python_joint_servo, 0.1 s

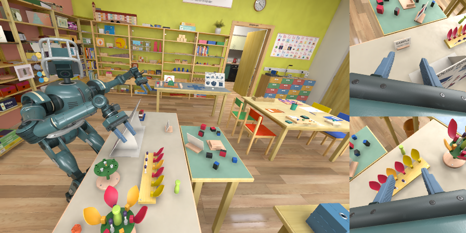R joints 89 33 -66 82 -128 81 46, 670 -190 285, 73 -1 -69, -3 -100 -2, 58. L joints 75 100 -42 121 -84 70 17, 416 410 329, 74 -11 -67, -15 -99 -1, 56. Torso joints 269. Base. Camera 1058 -669 695, -29 85 -44, 93 37 9
right.servo_j([1.559, 0.570, -1.145, 1.436, -2.237, 1.413, 0.804])
right.gripper.move(0.058)
left.servo_j([1.307, 1.738, -0.737, 2.107, -1.466, 1.226, 0.299])
left.gripper.move(0.056)
torso.move(0.269)
base.move(0.000, 0.000, 0.000)

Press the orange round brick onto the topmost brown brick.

right.servo_j([1.560, 0.568, -1.147, 1.437, -2.238, 1.415, 0.806])
left.servo_j([1.307, 1.744, -0.740, 2.108, -1.463, 1.220, 0.296])
base.move(0.015, -0.027, -0.099)
